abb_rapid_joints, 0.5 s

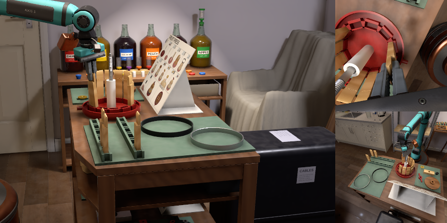R joints 26 -3 102 7 78 -137, 592 -226 168, 9 9 -99, -93 -34 -11, 7. Camera 155 -1996 594, 37 88 -30, 92 -39 1
MoveAbsJ [25.8,-2.6,102.0,7.2,78.5,-137.3], vmax, fine, tool0;
g_MoveTo 6.7;

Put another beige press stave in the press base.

MoveAbsJ [23.8,-1.9,101.6,3.9,79.0,-134.6], vmax, fine, tool0;
g_MoveTo 0.0;
